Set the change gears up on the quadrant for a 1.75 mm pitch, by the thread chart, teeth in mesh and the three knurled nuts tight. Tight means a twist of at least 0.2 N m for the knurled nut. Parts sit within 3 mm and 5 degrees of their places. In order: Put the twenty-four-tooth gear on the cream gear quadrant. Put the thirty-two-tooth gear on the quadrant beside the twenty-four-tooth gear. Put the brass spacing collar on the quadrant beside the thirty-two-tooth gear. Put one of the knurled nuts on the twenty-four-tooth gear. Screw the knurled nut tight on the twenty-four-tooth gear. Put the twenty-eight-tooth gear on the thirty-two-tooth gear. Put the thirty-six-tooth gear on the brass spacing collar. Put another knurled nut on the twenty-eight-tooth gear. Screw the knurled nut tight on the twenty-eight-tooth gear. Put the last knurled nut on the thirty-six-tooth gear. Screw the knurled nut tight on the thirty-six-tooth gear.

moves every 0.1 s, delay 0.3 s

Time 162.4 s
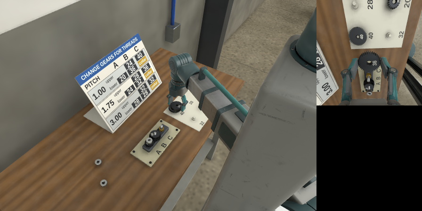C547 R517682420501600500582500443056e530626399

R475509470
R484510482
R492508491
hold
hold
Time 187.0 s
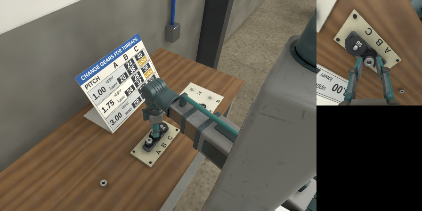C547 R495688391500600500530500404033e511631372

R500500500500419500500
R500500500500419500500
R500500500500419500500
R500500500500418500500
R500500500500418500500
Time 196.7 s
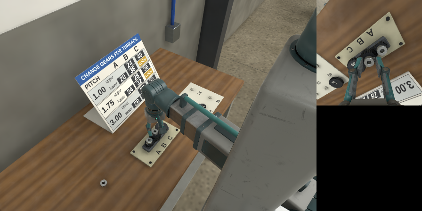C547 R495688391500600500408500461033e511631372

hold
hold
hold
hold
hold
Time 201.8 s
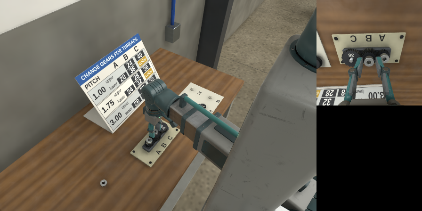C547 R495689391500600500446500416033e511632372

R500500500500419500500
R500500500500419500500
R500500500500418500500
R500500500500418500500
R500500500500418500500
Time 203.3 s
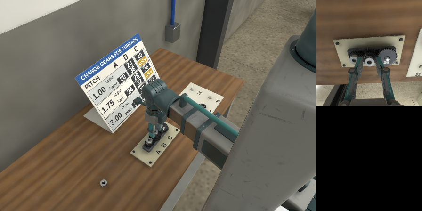C547 R495689391500600500550500586033e511632372

R500500500500419500500
R500500500500418500500
R500500500500418500500
R500500500500418500500
R500500500501419500500
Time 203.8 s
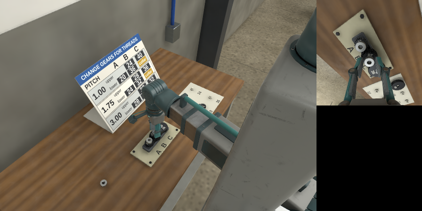C547 R495689391500600500446500584033e512632372

R500500500501422500500
R500500500501436500500
R500500500500454500482
R500500500500474500500
hold
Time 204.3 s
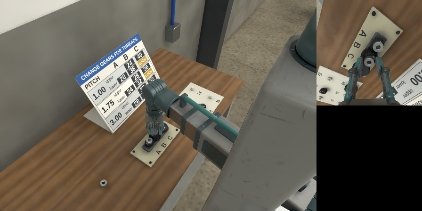C547 R495689391500600500400500490033e512632372

hold
hold
hold
hold
hold
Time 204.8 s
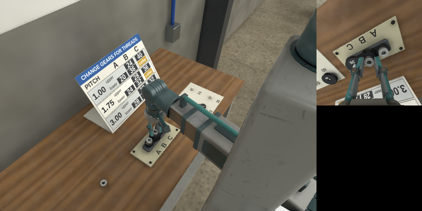C547 R495689391500600500413500451026e512632372

R500500500500521500500
R500500500500543500500
R500500500500561500500
R500500500500568500500
R500500500500571500500
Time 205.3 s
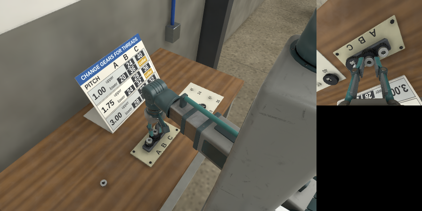C547 R495689391500600500409500459025e512632372

R500500500500572500500
R500500500500572500500
R500500500500572500500
R500500500500572501500
R500500500500572501500
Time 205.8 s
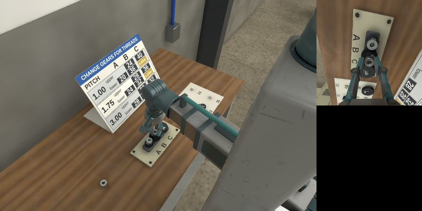C547 R495689391500600500412500548025e511632372

R500500500500572501500
R500500500500572500500
R500500500500572500500
R500500500500572500500
R500500500500572500500
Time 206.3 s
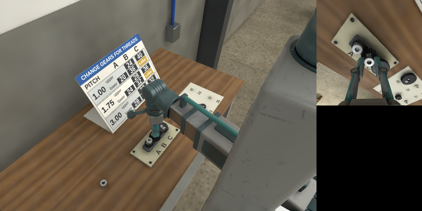C547 R495689391500600500480500598025e511632372

R500500500500572500500
R500500500500572500500
R500500500500568500500
R500500500500550500500
R500500500500529500500
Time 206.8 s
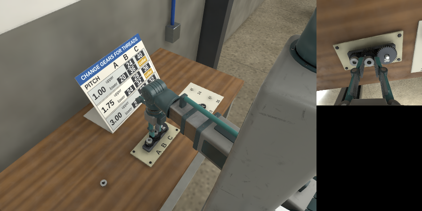C547 R495689391500600500576500564025e511632372

hold
hold
hold
hold
R500500500500524500500
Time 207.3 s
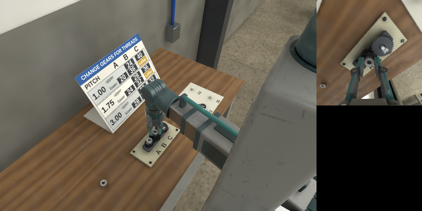C547 R495689391500600500599500517025e511632372

R500500500500547500500
R500500500500567500500
R500500500500570500500
R500500500500554500500
hold
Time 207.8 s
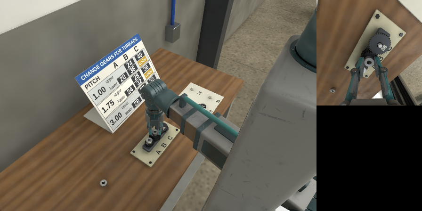C547 R495689391500600500599500490025e511632372

R500500500500514501500
hold
hold
R500500500500501500500
R500500500500501500514
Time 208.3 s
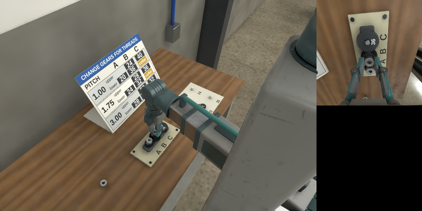C547 R495689391500600500579500439025e511632372

R500500500500501500509
hold
hold
hold
hold
hold
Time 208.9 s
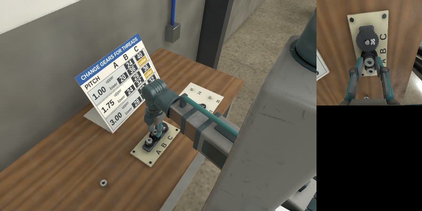C547 R495689391500600500578500438034e511632372

hold
R499494499500499500500
R496488496500497500500
R486483486500489500500
R475482475500480500509
R464485463500470500500
R456489455500464500500
R451494451500461500500
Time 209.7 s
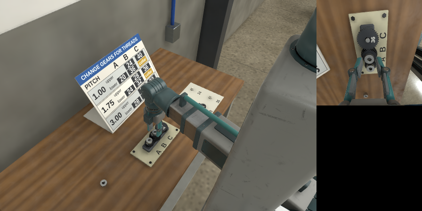C547 R494686390500600500580500440034e511630371

R449497450500459500500
R449500449500459500500
R449501449499458500500
R449503448499458500500
R449505449499459500500
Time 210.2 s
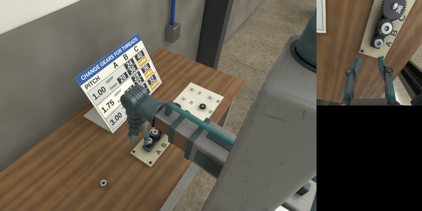C547 R477682373500600500598500482043e497626358

R451510450500460501500
R453515453500462501500
R461522461499468501500
R470525470499476500500
R482524481499485500500
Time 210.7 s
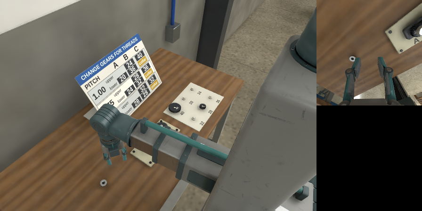C547 R458683353501600501593499537043e480627341

R490519490
R496512496
hold
hold
hold
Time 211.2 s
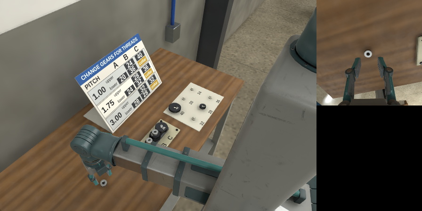C547 R446692341501600500576499565043e470634332

hold
R500507500
R500514500
R500521500
R500524500
R500522500
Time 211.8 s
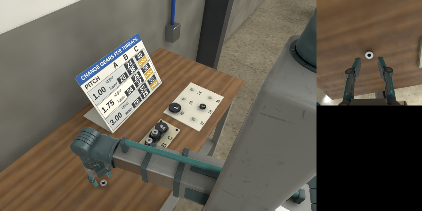C547 R446694341500600500576500565043e469636332

R500517500
R500510500
hold
hold
R500500500500499500472
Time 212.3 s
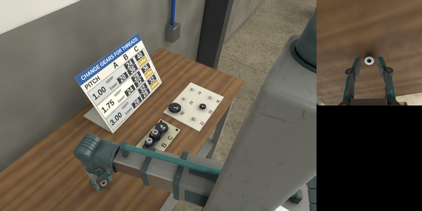C547 R446702341500600500576500565043e469643332

hold
hold
R500500500500500500500
hold
hold
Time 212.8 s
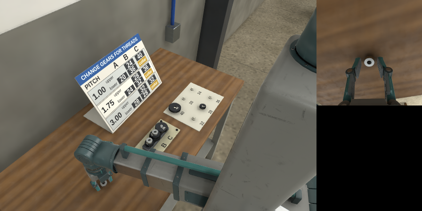C547 R446703341500600500575500566038e469644332

hold
hold
R500494500
R501485501
R504470504500498500500
R508458508500494500500
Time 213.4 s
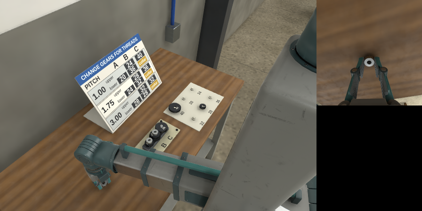C547 R446703341500600500575500566025e469644332

R516454517500488500500
R525458526500483500500
R531467532500479500500
R534476535500476500500
R535483536501475500500
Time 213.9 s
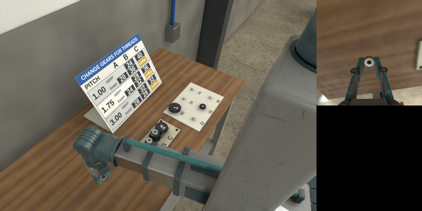C547 R448692343500600500572500569025e471634334

R535489537501475500500
R535492537501475500500
R535495537501475500500
R535496536500475499500
R535498536500475499500
